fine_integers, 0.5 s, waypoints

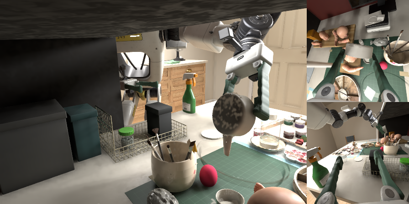R 327 166 183, 47 88 0, 88 -47 0, 106. L 845 485 225, 67 -20 -71, -65 -61 -44, 82. Camera 1275 395 377, -94 -21 -27, -20 98 -5
32742,16575,18313,-15573,-9417,-15596,10636,84515,48513,22515,-24529,13036,-11205,8225

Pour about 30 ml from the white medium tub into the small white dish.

32703,16496,18257,-15585,-9408,-15585,10636,84520,48413,15060,-24828,13369,-10721,6950
